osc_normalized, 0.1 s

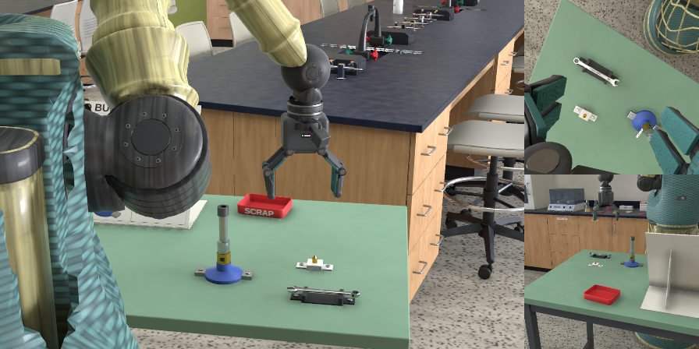R 497 -441 1081, 0 0 -100, -4 100 0, 108. Camera -848 -327 1575, 95 -3 -32, -3 -100 0

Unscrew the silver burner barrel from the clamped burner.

[0.062, 0.082, 0.021, 0.003, 0.000, 0.197, -0.22]
